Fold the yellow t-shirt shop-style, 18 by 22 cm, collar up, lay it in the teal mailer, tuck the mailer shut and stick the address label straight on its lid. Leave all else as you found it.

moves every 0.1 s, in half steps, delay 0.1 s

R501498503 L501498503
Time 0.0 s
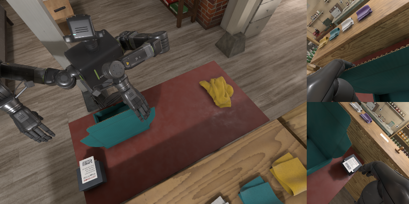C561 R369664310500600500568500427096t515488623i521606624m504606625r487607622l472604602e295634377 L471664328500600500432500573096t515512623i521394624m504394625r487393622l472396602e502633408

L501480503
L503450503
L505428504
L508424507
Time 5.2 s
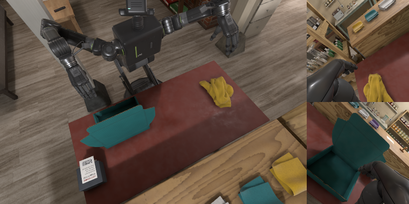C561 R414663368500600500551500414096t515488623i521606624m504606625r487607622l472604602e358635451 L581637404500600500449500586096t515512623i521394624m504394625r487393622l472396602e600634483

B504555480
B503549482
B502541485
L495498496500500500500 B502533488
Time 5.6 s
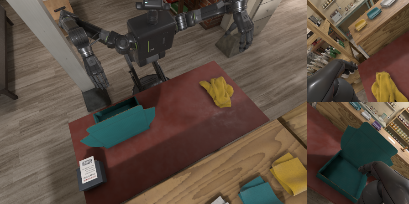C561 R428663381500600500546500411096t515488623i521606624m504606625r487607622l472604602e376635466 L597637408500600500454500589096t515512623i521394624m504394625r487393622l472396602e619634485

B502525491
B501516494
hold
L496498499
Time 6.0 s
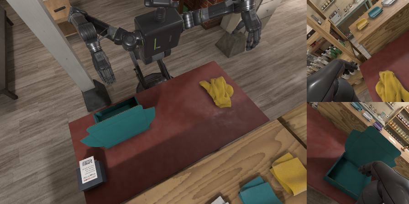C561 R434663386500600500544500410096t515488623i521606624m504606625r487607622l472604602e382635471 L604637409500600500456500590096t515512623i521394624m504394625r487393622l472396602e625634486

hold
hold
hold
hold
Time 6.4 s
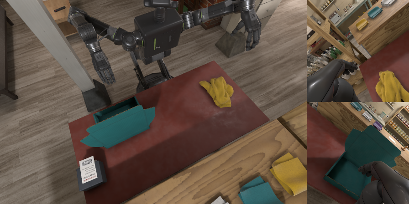C561 R433664386500600500544500410096t515488623i521606624m504606625r487607622l472604602e382635471 L602637409500600500456500590096t515512623i521394624m504394625r487393622l472396602e625634486

Re492512491
Re479536474
Re469556458
Re469564448
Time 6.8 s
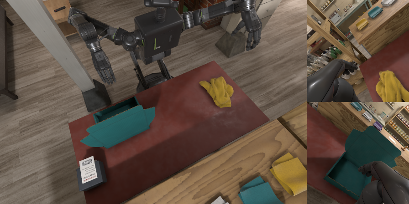C561 R433663386500600500544500410096t515488623i521606624m504606625r487607622l472604602e379640467 L603637409500600500456500590096t515512623i521394624m504394625r487393622l472396602e625634486

Re472564444
Re477564442
Re482562439
Re486558439
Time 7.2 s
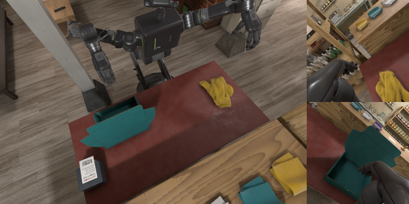C561 R433664386501600500544500410096t515488623i521606624m504606625r487607622l472604602e374652457 L603637409500600500456500590096t515512623i521394624m504394625r487393622l472396602e625634486

Re491556438
Re497550440
Re500548443
Re503542446
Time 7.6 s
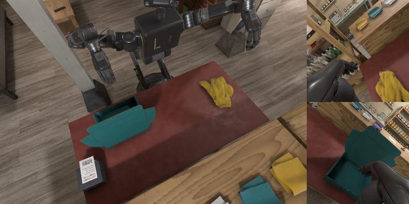C561 R433664386501600500544500410096t515488623i521606624m504606625r487607622l472604602e373663446 L603637409500600500456500590096t515512623i521394624m504394625r487393622l472396602e625634486

Re506536449
Re507534454
Re507530460
Re507524465
